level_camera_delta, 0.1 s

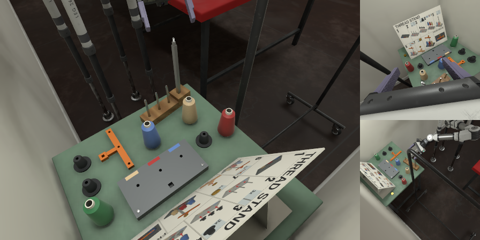R -44 278 548, 22 52 -82, -96 0 -26, 110. Base. Camera 1379, -5 79 62, 100 7 0

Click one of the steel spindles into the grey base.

R491515498500498500460 B500500500
